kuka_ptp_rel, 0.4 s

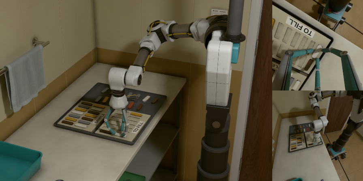R joints 73 34 -103 118 66 -78 6, 450 -49 40, 0 0 -100, 12 99 0, 36, tips 0 -25 200, 21 12 199, -21 12 200. Torso joints 440. Base. Camera -88 1541 1188, 24 -84 -48, -96 -27 -1

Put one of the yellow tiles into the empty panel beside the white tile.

PTP_REL {A1 2.79, A2 6.55, A3 -0.76, A4 -0.31, A5 2.57, A6 2.51, A7 -21.86}
GRIP(37.8)
